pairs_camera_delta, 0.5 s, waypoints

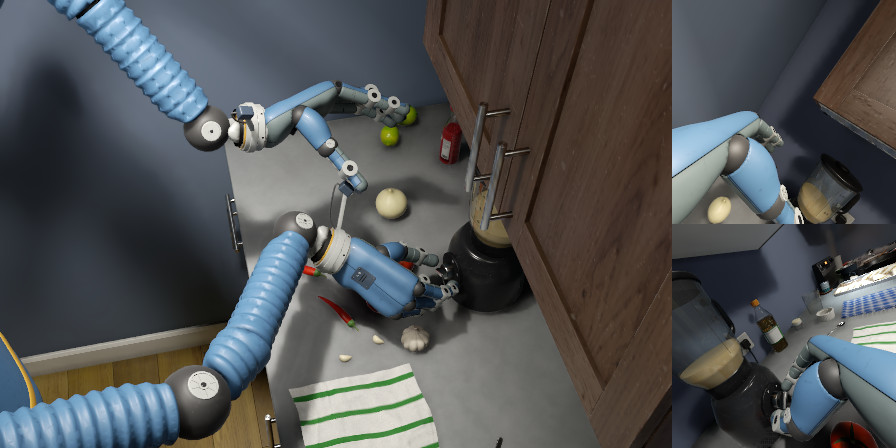R 205 100 1657, 72 0 70, 49 71 -50, 24, tips 26 40 198, 28 110 200, 11 70 119, -18 65 106. L 77 -147 1538, 85 52 7, -43 78 -45, 154, tips 26 17 196, 37 -167 198, 7 -168 200, -22 -168 194. Camera 2362, 0 -62 -78

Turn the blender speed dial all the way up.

R: position x=-1 y=-3 z=+0 rotation rx=-19.3 ry=+7.6 rz=-7.0 grip=-1 thumb thumb_x=+0 thumb_y=+0 thumb_z=+1 index index_x=+0 index_y=+0 index_z=-1 middle middle_x=-1 middle_y=+0 middle_z=-1 ring ring_x=+0 ring_y=+0 ring_z=+0 | L: position x=+0 y=-1 z=+1 rotation rx=+0.1 ry=+0.0 rz=+0.0 thumb thumb_x=+0 thumb_y=+2 thumb_z=-1 index index_x=+0 index_y=+0 index_z=+0 middle middle_x=+0 middle_y=-1 middle_z=+0 ring ring_x=+0 ring_y=+0 ring_z=+0
